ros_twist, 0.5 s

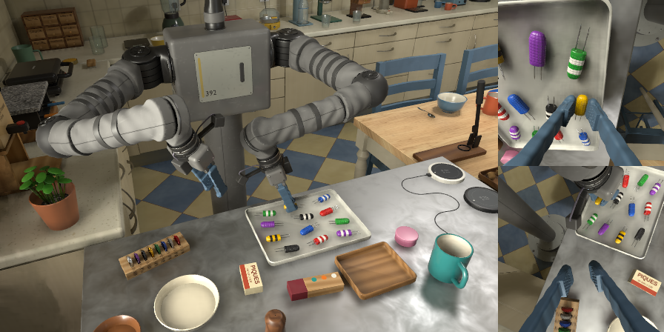R 475 -135 173, -21 35 -91, 86 52 1, 27. L 437 86 24, 7 33 -94, -98 20 0, 17. Camera 1199 -258 710, -80 24 -55, 31 95 -4

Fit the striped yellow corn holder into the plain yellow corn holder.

right_twist: {linear: {x: 0.070, y: 0.142, z: -0.105}, angular: {x: 0.21, y: 0.08, z: -0.64}}
right_gripper: {position: 0.027}
left_twist: {linear: {x: 0.002, y: -0.028, z: 0.121}, angular: {x: 0.00, y: 0.00, z: -0.31}}
left_gripper: {position: 0.000}
